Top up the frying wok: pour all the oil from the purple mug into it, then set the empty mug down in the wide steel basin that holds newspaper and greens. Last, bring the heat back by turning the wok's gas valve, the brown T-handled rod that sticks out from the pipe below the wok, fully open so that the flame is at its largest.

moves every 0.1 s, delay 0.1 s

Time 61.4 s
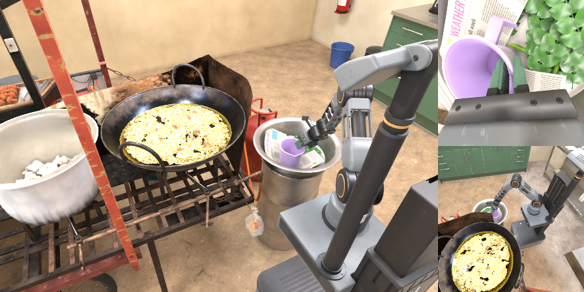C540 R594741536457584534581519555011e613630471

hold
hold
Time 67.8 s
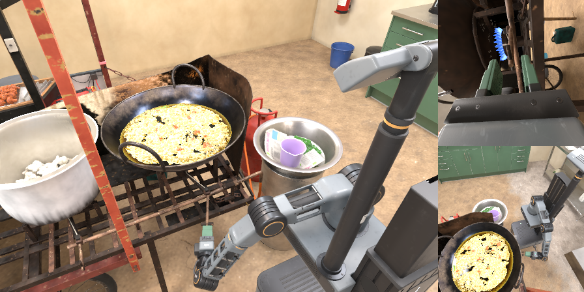C540 R484752422498500600500600500030e534685386

R498500519
R499499514
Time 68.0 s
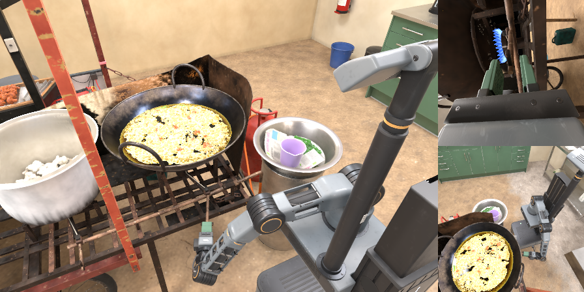C540 R483752426498500600500600500030e533685389

R500500509
R500500504
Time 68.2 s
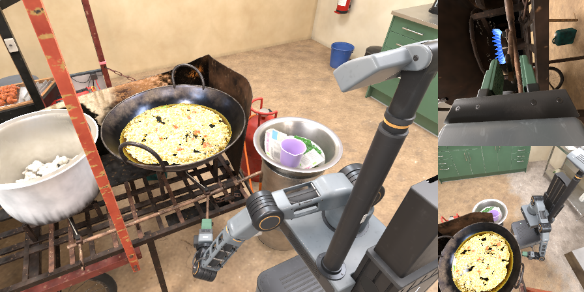C540 R483752428498500600500600500030e533685390

R500500501500499500497
R500499500500500500497
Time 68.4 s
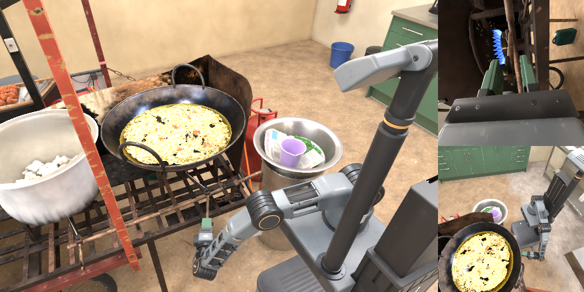C540 R483752428498500600500600500030e533684390

R500500500500500500470
R500500500
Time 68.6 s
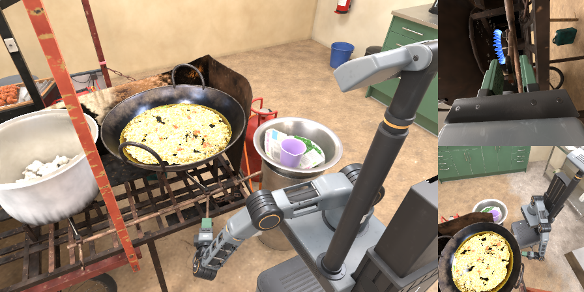C540 R483752428498500600500600500022e533684390

hold
hold
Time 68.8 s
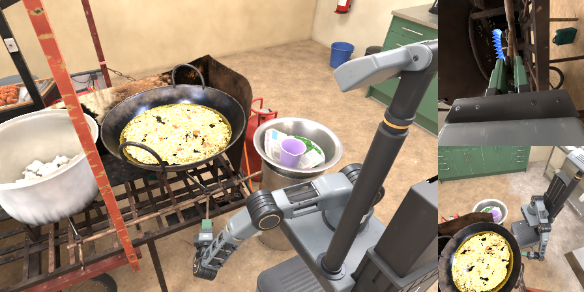C540 R483752428498500600500600500012e533684390

hold
hold
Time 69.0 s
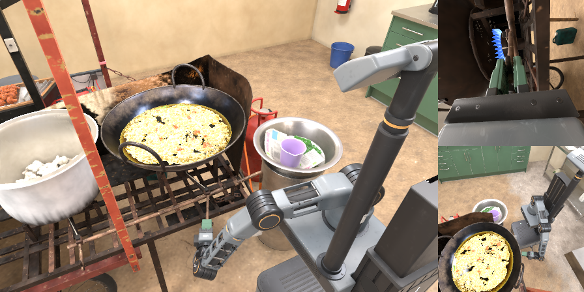C540 R483752428498500600500600500012e533684390

R500500500500500495500
R500500500500500488500
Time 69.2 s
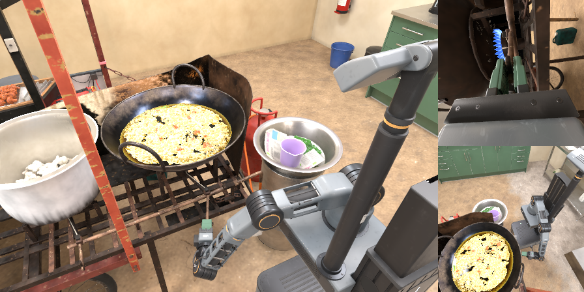C540 R483752428498500600503600500012e533684390

R501500500500500479500
R501500500500500471500
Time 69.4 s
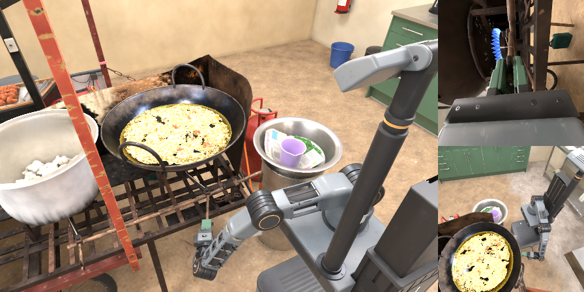C540 R483752428498500600516599501013e533684390

R500500500500500464500
R500500500500500459500
